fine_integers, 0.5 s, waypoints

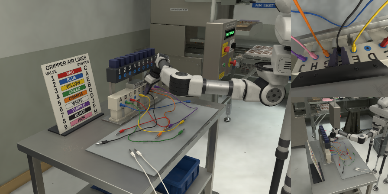R 859 -236 109, 43 -10 -90, 20 98 -1, 11. Base. Camera 346 1189 652, 32 -88 -35, -94 -34 0
85890,-23594,10852,2706,26733,-828,1116,0,0,0

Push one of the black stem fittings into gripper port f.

85784,-23556,10958,2714,26751,-839,2316,-21,10,1
